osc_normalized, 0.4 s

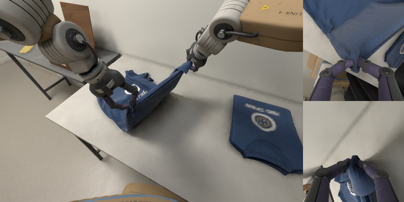R 632 -84 245, 66 8 -75, -66 -42 -62, 0, tips 0 -10 144, 0 6 143. L 353 126 243, 16 -38 -91, 43 -80 41, 0, tips 0 13 144, 0 -3 143. Base. Head 9 49. Camera 99 13 571, 65 10 -75, 15 -99 0

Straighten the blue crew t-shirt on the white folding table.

[-0.144, -0.213, -0.235, -0.059, 0.096, -0.006, 1.00, 0.000, 0.000, 0.000, 0.000, 0.000, 0.000, -0.152, -0.210, -0.233, 0.047, 0.109, -0.006, 1.00, 0.000, 0.000, 0.000, 0.000, 0.000, 0.000, 0.000, 0.000, 0.000, 0.000, 0.000]
